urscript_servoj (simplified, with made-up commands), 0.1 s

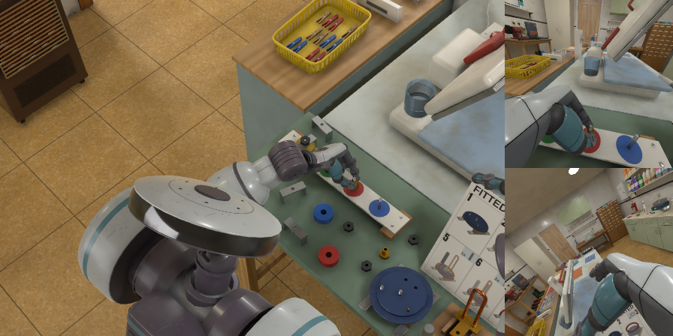R joints 58 75 -7 131 -110 62 -77, 618 -284 1386, 43 77 -47, 87 -50 -2, 119, tips 21 -14 152, 30 130 154, 6 130 155. L joints 29 26 -17 115 21 -66 61, 693 139 868, 20 -55 -81, -93 -36 1, 1, tips 21 -41 153, 25 -70 155, 9 -55 79. Torso joints 504. Camera -258 -520 2547, 39 44 -81, 68 -73 -6
right: servoj([1.0136, 1.3122, -0.1260, 2.2935, -1.9127, 1.0804, -1.3368])
right: rq_move(0)
right: set_thumb([0.021, -0.014, 0.152])
right: set_index([0.030, 0.130, 0.154])
right: set_middle([0.006, 0.130, 0.155])
left: servoj([0.5113, 0.4483, -0.2972, 2.0008, 0.3726, -1.1433, 1.0626])
left: rq_move(252)
left: set_thumb([0.021, -0.041, 0.153])
left: set_index([0.025, -0.070, 0.155])
left: set_middle([0.009, -0.055, 0.079])
set_torso([0.504])

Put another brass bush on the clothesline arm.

left: servoj([0.5053, 0.4461, -0.2981, 1.9930, 0.3684, -1.1314, 1.0603])
left: rq_move(255)
left: set_thumb([0.025, -0.058, 0.148])
left: set_index([0.027, -0.054, 0.149])
